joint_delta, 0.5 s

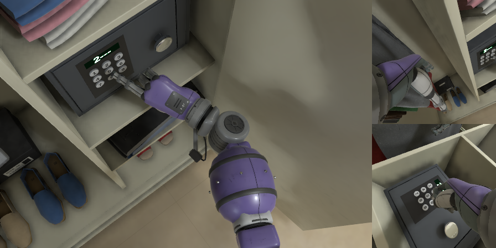R joints 28 8 25 66 110 -48 -135, 572 -304 836, 87 2 -50, 43 50 75, 0, tips 33 78 95, 28 107 124, 5 40 64, -10 37 59. L joints 92 19 -68 101 40 -97 68, 534 -9 1062, 0 0 -100, -100 0 0, 96, tips 15 12 123, 21 -106 124, 4 -106 125, -13 -107 122. Torso joints 481. Camera 246 -176 1620, 23 -18 -96, -61 -80 0

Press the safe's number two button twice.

R543504498446498497481500t501500500i501503498m500500500r500500500
